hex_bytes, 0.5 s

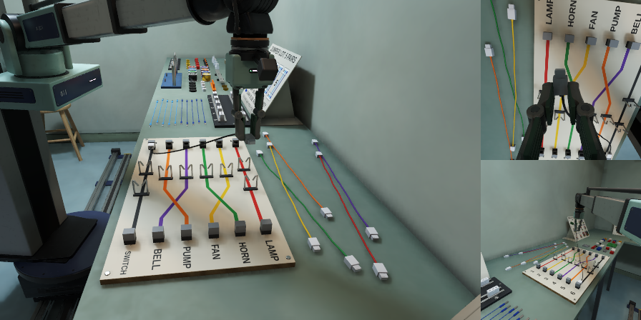R 21 203 535, 2 100 -6, -96 0 -30, 16. Camera 415, 2 44 90, 100 -4 0

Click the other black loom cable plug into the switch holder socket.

990DB78077F380B902FFF
